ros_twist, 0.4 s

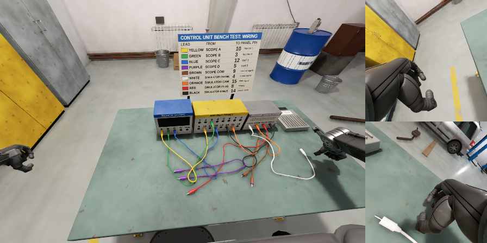R 388 -713 37, 7 0 -100, -5 -100 0, 14, tips 14 20 90, 14 56 91, 5 36 62, -8 34 55, -18 32 50. L 379 488 188, 3 -4 -100, -87 -50 0, 14, tips 14 -21 91, 14 -58 91, 5 -36 62, -9 -34 56, -18 -33 50. Base. Head -5 46. Camera 132 -8 604, 69 -6 -72, -9 -100 0

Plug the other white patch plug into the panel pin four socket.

right_twist: {linear: {x: 0.054, y: 0.075, z: -0.024}, angular: {x: 0.00, y: 0.00, z: 0.06}}
right_gripper: {position: 0.013}
right_thumb: {thumb_x: 0.003, thumb_y: 0.003, thumb_z: 0.003}
right_index: {index_x: 0.001, index_y: 0.003, index_z: 0.003}
right_middle: {middle_x: 0.000, middle_y: 0.002, middle_z: 0.001}
right_ring: {ring_x: 0.000, ring_y: 0.000, ring_z: 0.000}
right_little: {little_x: 0.000, little_y: 0.000, little_z: 0.000}
left_twist: {linear: {x: 0.000, y: 0.000, z: 0.000}, angular: {x: 0.00, y: 0.00, z: 0.00}}
left_gripper: {position: 0.014}
left_thumb: {thumb_x: 0.000, thumb_y: 0.000, thumb_z: 0.000}
left_index: {index_x: 0.000, index_y: 0.000, index_z: 0.000}
left_middle: {middle_x: 0.000, middle_y: 0.000, middle_z: 0.000}
left_ring: {ring_x: 0.000, ring_y: 0.000, ring_z: 0.000}
left_little: {little_x: 0.000, little_y: 0.000, little_z: 0.000}
cmd_vel: {linear: {x: 0.000, y: 0.000}, angular: {z: 0.000}}
head: {pan: 0.00, tilt: 0.00}
